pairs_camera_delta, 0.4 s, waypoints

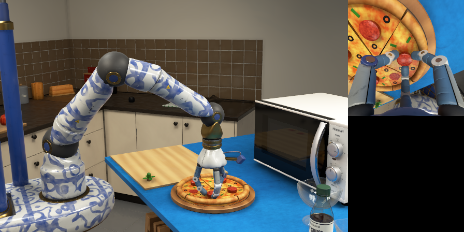R 120 240 1339, 2 97 23, -72 17 -68, 29, tips 0 -24 147, 18 10 146, -21 10 146. Base. Camera 579, -2 -97 -22

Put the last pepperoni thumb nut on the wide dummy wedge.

position x=+0 y=-1 z=+4 rotation rx=-1.0 ry=-44.8 rz=-10.2 grip=+5 thumb thumb_x=+0 thumb_y=-2 thumb_z=-1 index index_x=+3 index_y=+2 index_z=+0 middle middle_x=-2 middle_y=+2 middle_z=+0 | base forward=+0 left=+0 turn_left=+0.0
